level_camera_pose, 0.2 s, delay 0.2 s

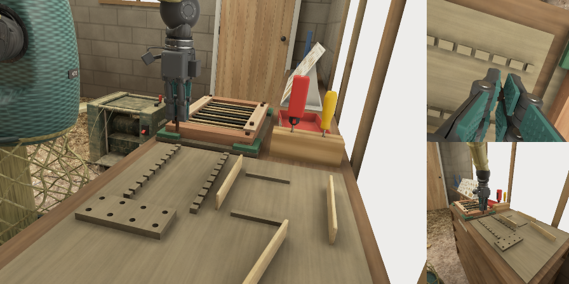R -72 214 725, 0 100 2, 27 -2 96, 7. Base. Camera 344, 3 36 93, 100 -7 0
R482553431500600502527498596007 B500500500

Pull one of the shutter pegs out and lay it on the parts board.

R478555401500600501527499596000
